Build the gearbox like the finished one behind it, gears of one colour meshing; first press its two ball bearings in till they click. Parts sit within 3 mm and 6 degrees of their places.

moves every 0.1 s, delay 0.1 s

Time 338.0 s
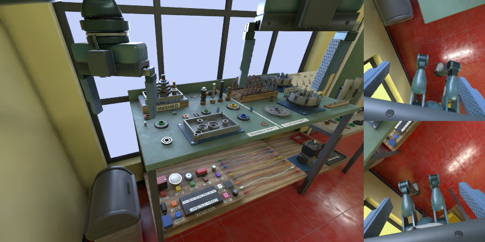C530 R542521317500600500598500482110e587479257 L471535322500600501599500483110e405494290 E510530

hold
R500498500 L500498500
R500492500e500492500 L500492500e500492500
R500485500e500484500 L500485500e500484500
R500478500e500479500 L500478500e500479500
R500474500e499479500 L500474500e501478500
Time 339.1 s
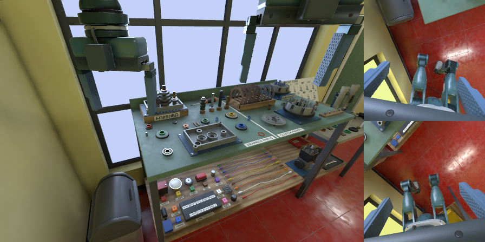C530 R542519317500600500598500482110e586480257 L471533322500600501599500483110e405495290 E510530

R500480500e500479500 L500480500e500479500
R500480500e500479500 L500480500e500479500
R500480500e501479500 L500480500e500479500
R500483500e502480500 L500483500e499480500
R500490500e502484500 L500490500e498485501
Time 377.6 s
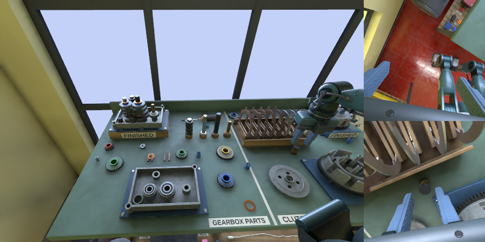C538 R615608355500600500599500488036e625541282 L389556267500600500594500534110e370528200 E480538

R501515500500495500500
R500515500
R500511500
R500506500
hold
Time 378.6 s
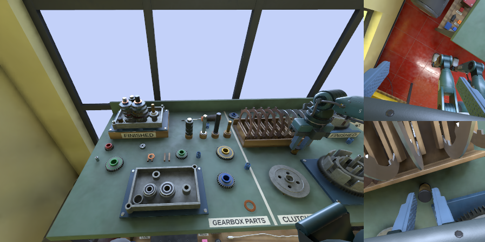C538 R615614355500600500600500495022e625541283 L389556267500600500594500534110e370528200 E480538

hold
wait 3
R500488500
R497475499
R483469494
R468472489500499500500
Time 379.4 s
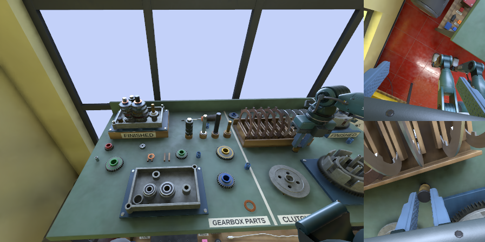C538 R615609355500600500600500495020e625541282 L389556267500600500594500534110e369528200 E480538

R457483485
R451494483500499500500
R448499482
R447500482
R447500482499499500500
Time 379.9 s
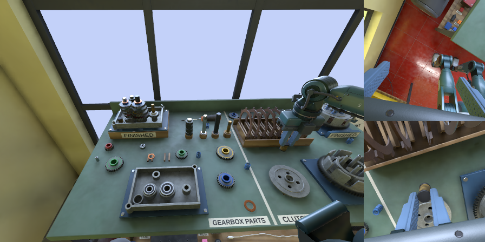C538 R592602348500600501600500496020e626541280 L389556267500600500594500534110e369528200 E480538

R448500483
R448500483500499501500
R448500482500499501500
R448499482e485493528 Le500501500
R448499483
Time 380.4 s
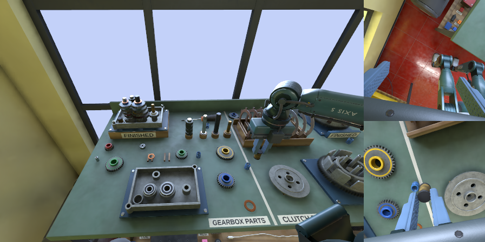C538 R564602339500600500600500498020e621540290 L389556267500600500594500534110e369528200 E480538

R448499483500499500500
R448500482
R448499483500499501500
R448500483e462492536
R448500483500499500500e457491536
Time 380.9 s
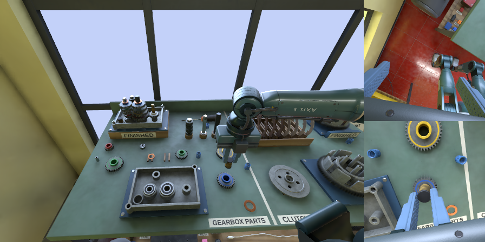C538 R537601329500600500600500500020e608536308 L389556267500600500594500534110e369528200 E480538

R448499483500499500500e454492533
R448500482
R449501483500499501500
R449501483
R448501483
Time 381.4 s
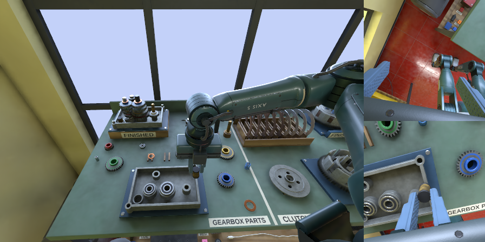C538 R509601320500600500600500501020e583533325 L389556267500600500594500534110e369528200 E480538

R447502482500499500500
R447502483e441498508
R449501483
R451501484500499501500
R460501486
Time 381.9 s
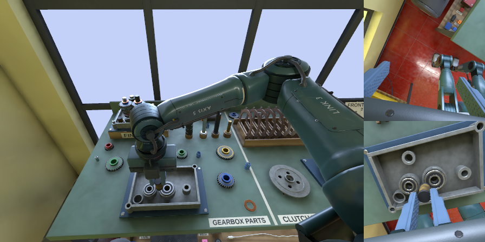C538 R481602311501600500600499502020e552533331 L389556267500600500594500534110e370528200 E480538

R471501490
R485500495
hold
hold
hold
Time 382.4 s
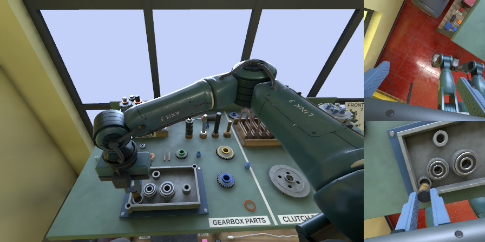C538 R468602307500600500600500503020e538534330 L389556267500600500594500534110e370528200 E480538

R500507500
R500514500
R500516500500499500500
R500513501500498500500
R501508500500493500500
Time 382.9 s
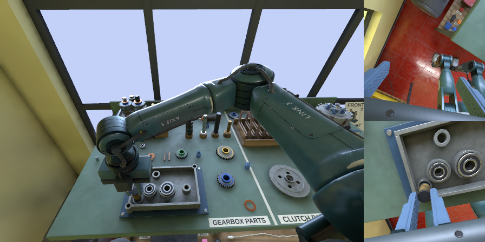C538 R468607307500600500600500504020e538536330 L389556267500600500594500534110e369528200 E480538

R500503500500488500500
R500503501500483500500
R500504501500481499500
R501504501500481499500
R501504500500481500500
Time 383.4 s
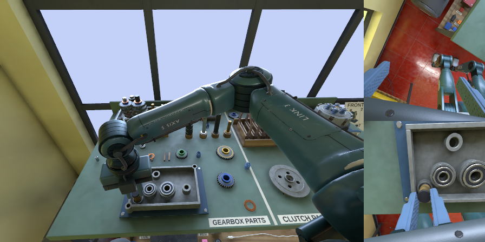C538 R468608307500600500597500526020e538538330 L389556267500600500594500534110e369528200 E480538

R501502501500481500500
R501502501501480499500
R501502501501480499500
R501502501500481499500
R502501501500484499500
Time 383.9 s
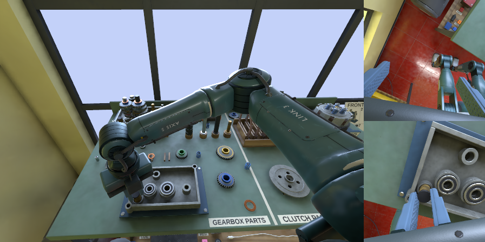C538 R468610307500600500581500558020e538538330 L389556267500600500594500534110e370528200 E480538

R502502501501488500500
R501505501501492500500
R501508501500496499500
hold
R501504501
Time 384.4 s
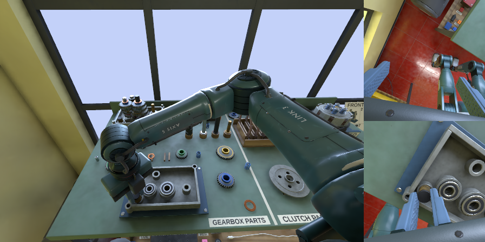C538 R468611306499600500568501573020e538539331 L389556267500600500594500534110e369528200 E480538

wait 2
R501502501
R501500501
R501499501501504499500
R501499501501509499500
R501500501500513500500
R501500501500516500500
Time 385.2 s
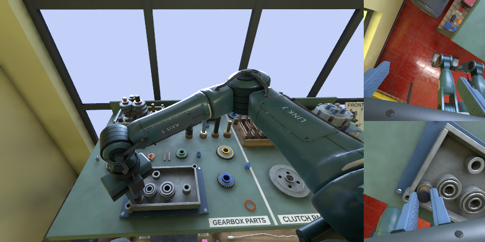C538 R468611306500600500574500568020e538539330 L389556267500600500594500534110e370528200 E480538

R501500501500518500500
R501500501501519499500e499497500
R501500501501519499500
R501500501501518499500
R501501501500518500500
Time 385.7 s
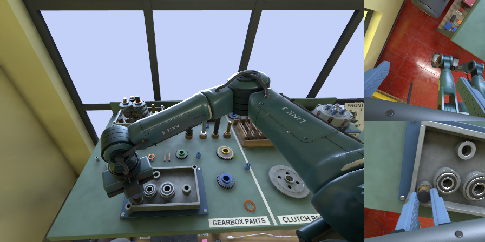C538 R468612306500600500591500541020e538540330 L389556267500600500594500534110e370528200 E480538

R501501501500519500500
R501501501500519499500
R501501501500517499500
R501501501500514500500
R501501501501510500500
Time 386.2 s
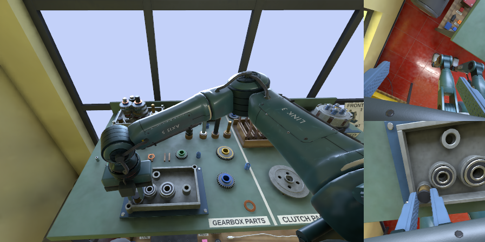C538 R468612307500600499599500511020e538540331 L389556267500600500594500534110e370529200 E480538

R501502501501502499500
R501502501500494499500
R501502501500487499500
R501502501500484499500
R501502501501482499500
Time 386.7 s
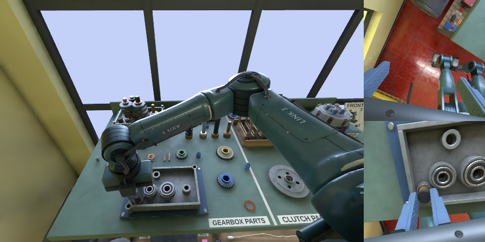C538 R468612307499600500599501517020e538540331 L389556267500600500594500534110e369529200 E480538

R501502501501481499500
R501502501500481499500
R501502501500482499500
R501503501500482500500
R501503500501481500500
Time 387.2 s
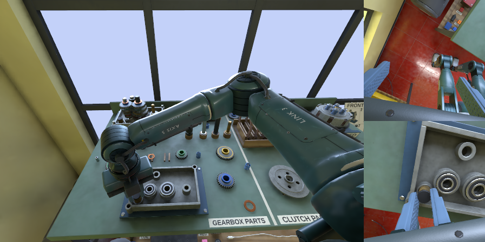C538 R468612307500600500588501547020e538540331 L389556267500600500594500534110e369529200 E480538

R501503500500481499500
R501503501500482499500
R501503501500486499500
R501503501501490499500
R500503501501494499500
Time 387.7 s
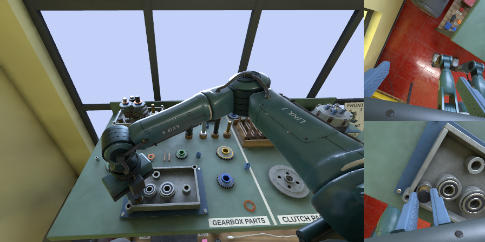C538 R468612307499600499571501571020e538540331 L389556267500600500594500534110e369529200 E480538

hold
hold
R500500500500500500500
hold
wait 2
R500500500500500500511
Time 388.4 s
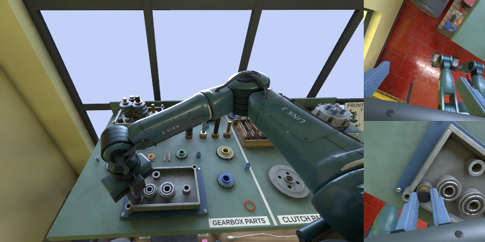C538 R468612306500600500568500573020e538540330 L389556267500600500594500534110e369529200 E480538

hold
hold
hold
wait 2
R500492502
R501484506500500500492
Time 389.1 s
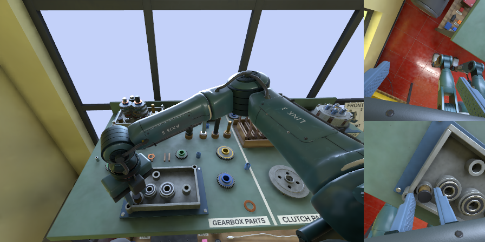C538 R468612306500600500568500573031e538540330 L389556267500600500594500534110e369528200 E480538

R501483518500504500500
R502488531500509500500
R502495543500512500500
R502500549500514500500
R502504552500514500500
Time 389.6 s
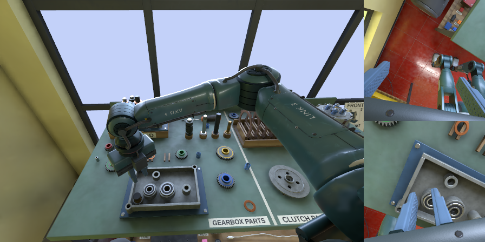C538 R469606321500600500578500563023e542537331 L389556267500600500594500534110e369529200 E480538

R502504552500514500500
R502504551500514500500
R502504551501515500500
R502504551501514500500
R501504548501513500500
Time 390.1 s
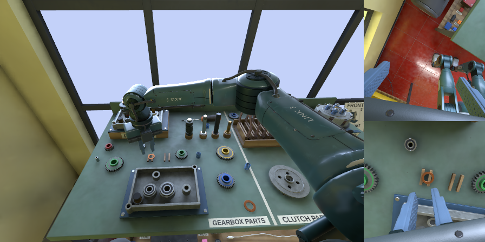C538 R470608349500600500592500540023e543540331 L389556267500600500594500534110e369529200 E480538

R501504539500511500500
R501503527500508500500
R500501514
hold
R500500501501500500500
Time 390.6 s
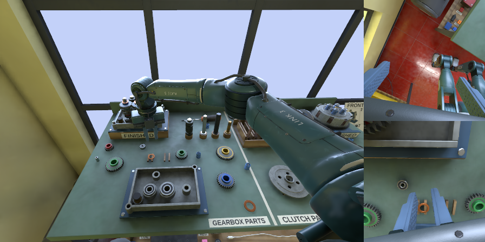C538 R471609364500600499596500527023e537542330 L389556267500600500594500534110e369529200 E480538

hold
hold
hold
B500501504
B502505517
B503510535
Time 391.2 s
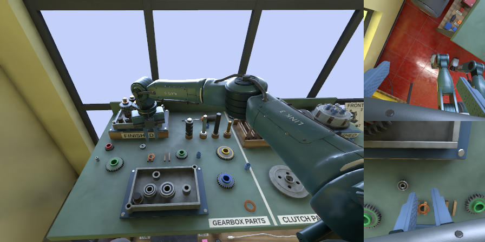C538 R471610364500600500596500527023e537542330 L389556267500600500594500534110e369529200 E480538

R498500499 B504515552
B505517562
B505518565
B505517561
B504515551
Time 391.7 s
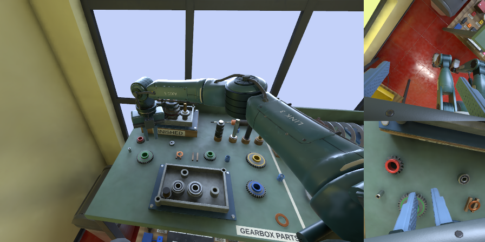C538 R471610364500600500596500527023e537542330 L389556267500600500594500534110e370529200 E480538

B503510536
B501505517
hold
hold
hold
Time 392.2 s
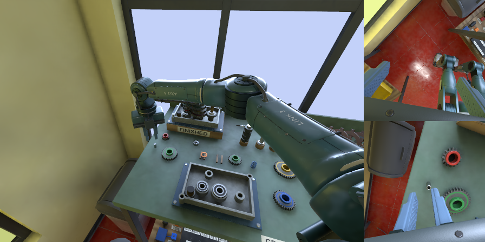C538 R471609364501600500596499527023e537542330 L389556267500600500594500534110e369529200 E480538

hold
R502508500
R505516500500501501500
R505519500
R502517500
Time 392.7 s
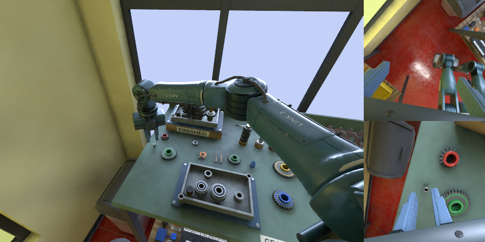C538 R472613364500600500597500526023e538544330 L389556267500600500594500534110e369529200 E480538

R500513500
R500510500
hold
R500502500
hold
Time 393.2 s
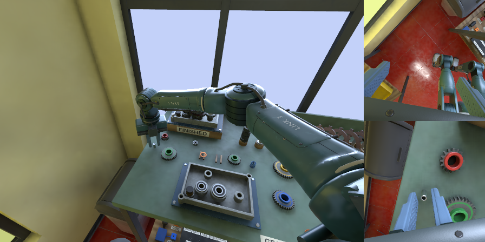C538 R473619364500600500597500526023e538547330 L389556267500600500594500534110e369529200 E480538

R500500500500500500477
hold
hold
hold
hold
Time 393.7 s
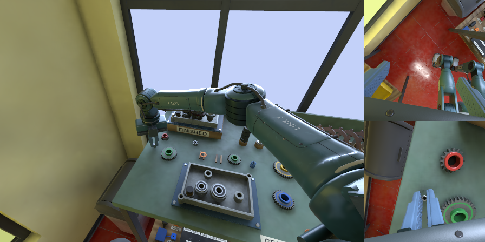C538 R473619364500600500597500526009e538547330 L389556267500600500594500534110e369529200 E480538

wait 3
R500487500
R501475498500501500500
R505467489500504500500
R511470478500508499500
R517479467500513500500
R521491459499517500500
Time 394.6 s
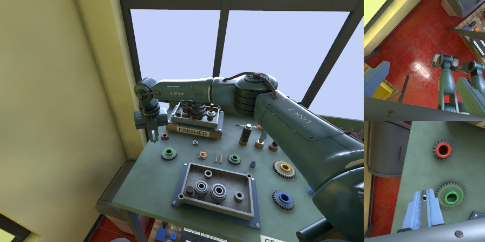C538 R475607360500600501598500520009e544540331 L389556267500600500594500534110e369529200 E480538

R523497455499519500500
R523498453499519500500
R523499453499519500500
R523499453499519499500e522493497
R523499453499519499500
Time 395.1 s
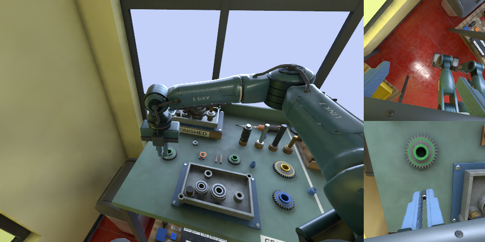C538 R486604336499600501599501487009e561537331 L389556267500600500594500534110e369529200 E480538

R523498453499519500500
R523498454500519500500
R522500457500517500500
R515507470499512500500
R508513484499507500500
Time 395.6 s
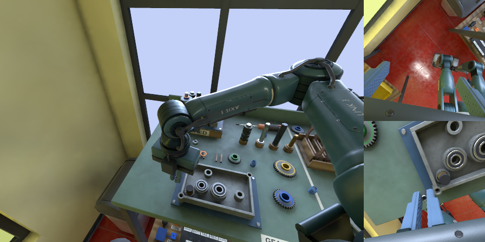C538 R498601312499600501589501455010e570533330 L389555267500600500594500534110e369528201 E480538

R503510494
R501504498
hold
hold
R500506500
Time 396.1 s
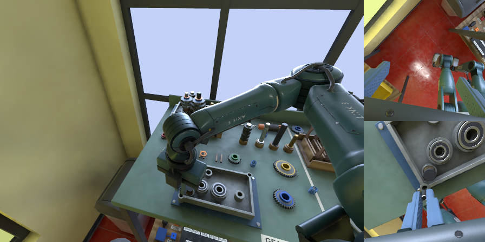C538 R500605308499600500587500450009e571535329 L389555267500600500594500534110e369528201 E480538

R500511499500501499500
R500511499500502499500
R500507500500505500500
R500504500500510501500
R500502501500514500500
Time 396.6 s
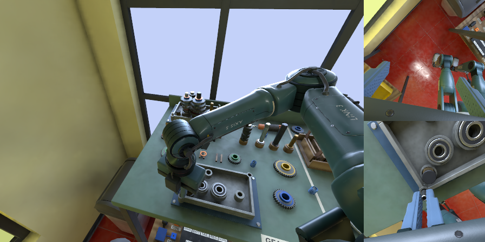C538 R500609308500600500584500445009e570538330 L389555267500600500594500534110e369528200 E480538

R500501500500516500500
R500501500500517500500
R500501500500517500500
R500501500500517500500
R500501500500518500500
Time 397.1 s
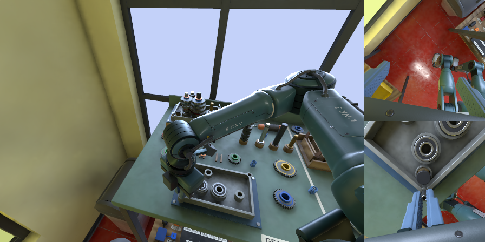C538 R500610308500600500564500423009e570539330 L389555267500600500594500534110e369528200 E480538

R500501500500518500500
R500501500500517500500
R500501500500517501500
R500501500500515501500e500499500
R500502500500512500500
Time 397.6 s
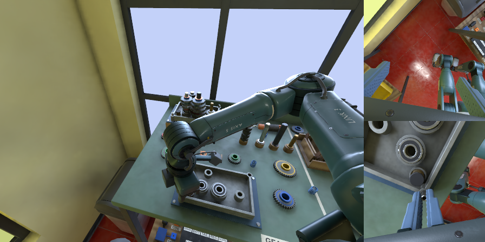C538 R500610308500600500536500407009e571541330 L389555267500600500594500534110e370528200 E480538

R500504500500508500500
R500505500500505500500
hold
R500503500
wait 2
R500500500
hold
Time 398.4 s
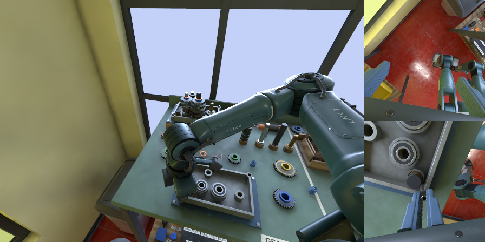C538 R500611308500600500525500403009e571541330 L389555267500600500594500534110e369528201 E480538

hold
hold
R500500500500500500510
hold
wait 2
R500497500
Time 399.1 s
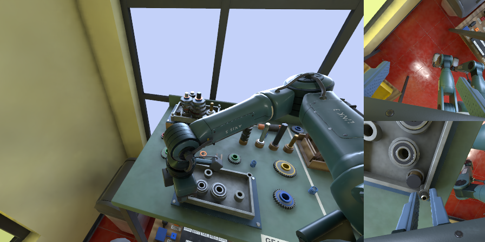C538 R500611308500600500526500403019e571541330 L389555267500600500594500534110e369528200 E480538

R502488501
R506481504500500500511
R516478510
R526480518
R535485525
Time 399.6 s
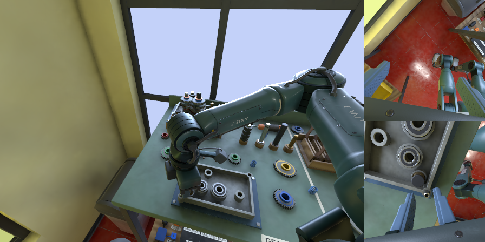C538 R503604310500600500526500403030e576537328 L389555267500600500594500534110e370528200 E480538

R540490528
R543491529
R543491529e541497473
R542491530e537498473
R542491530e530499474
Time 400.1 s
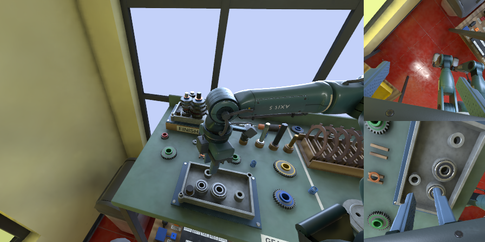C538 R524598324500600500526500403030e599535316 L389555267500600500594500534110e369528200 E480538

R542491530
R542491529
R542491529
R542491530
R542491530
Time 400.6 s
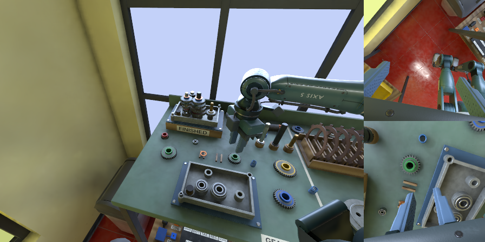C538 R547593340500600499525500403030e613536303 L389555267500600500594500534110e369528201 E480538

R543491530
R543491530
R542491529
R541491529
R538491527
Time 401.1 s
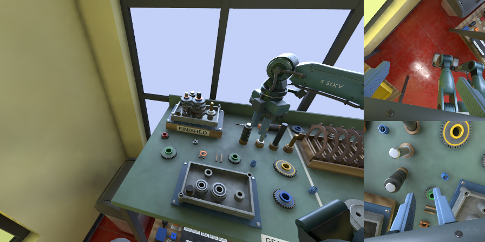C538 R570588355500600499525499403030e617537297 L389555267500600500594500534110e369528200 E480538

R529494521
R519496513e499496500
R509498506
hold
hold
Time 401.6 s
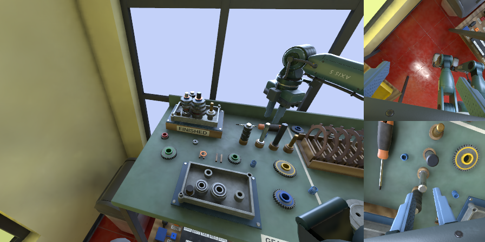C538 R583585365500600500525500403030e617536298 L389555267500600500594500534110e369528200 E480538

hold
R500508502
R500517503500500501500
R501522502
R501521500
R500517500
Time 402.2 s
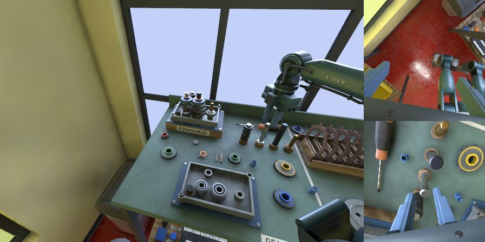C538 R583591365500600500526500403030e617537298 L389555267500600500594500534110e369528200 E480538

R500511500
R500506500
hold
hold
R500499500500500500470
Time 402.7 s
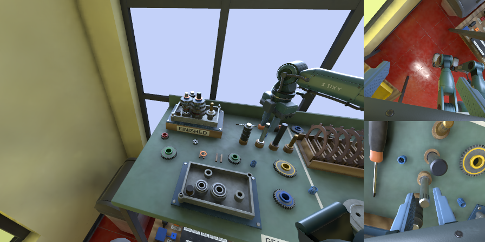C538 R584597365500600500526500403030e617538298 L389555267500600500594500534110e369528200 E480538

hold
hold
hold
hold
hold
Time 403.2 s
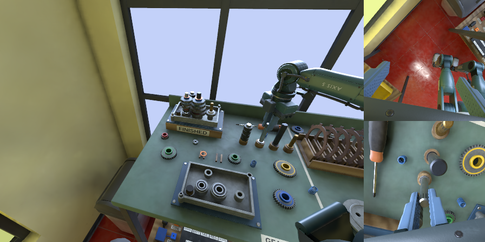C538 R584597365500600500525500403015e617538298 L389555267500600500594500534110e369528200 E480538

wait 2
R500487500
R498475499
R487468491
R475470481
R465480473
R459492469
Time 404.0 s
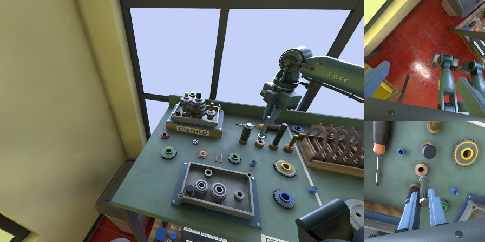C538 R578585362500600500526500403015e617536297 L389555267500600500594500534110e369528200 E480538

R456499467500500500500
R456499466e496496505
R456499466e493493509
R455499467
R455500467
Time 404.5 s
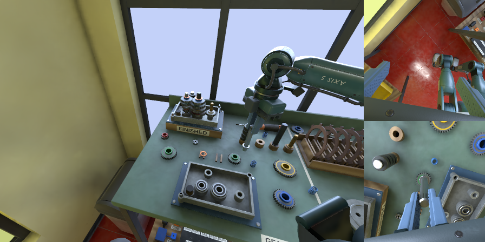C538 R556583345500600501526501403015e616535299 L389555267500600500594500534110e369528200 E480538

R456500467
R456501467
R456501467500500500500e474490525
R456502467e468489527
R458502469e465489526
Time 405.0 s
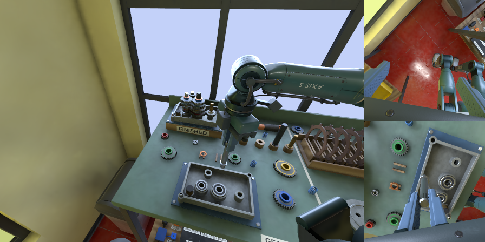C538 R532584327500600500526500403015e605532310 L389555267500600500594500534110e369528200 E480538

R466502474
R476501482
R488500491
hold
hold
